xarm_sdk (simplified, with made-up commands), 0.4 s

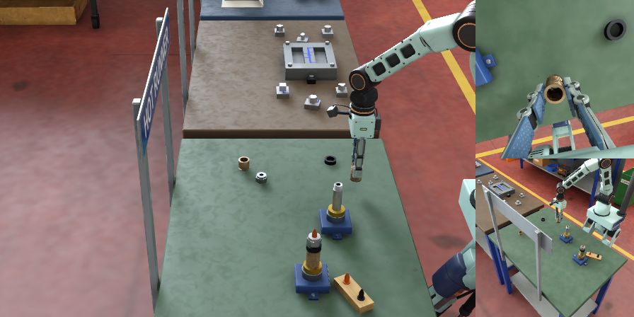R 372 -192 76, 0 0 -100, -2 -100 0, 32. Base. Camera 665 1460 1179, 2 -84 -55, -100 -2 -1
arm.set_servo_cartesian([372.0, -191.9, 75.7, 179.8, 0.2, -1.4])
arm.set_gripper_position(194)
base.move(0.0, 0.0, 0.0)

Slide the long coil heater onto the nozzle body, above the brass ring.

arm.set_servo_cartesian([408.9, -129.6, 133.9, 179.9, 0.4, -1.3])
arm.set_gripper_position(0)
base.move(-0.1, 0.0, 0.0)
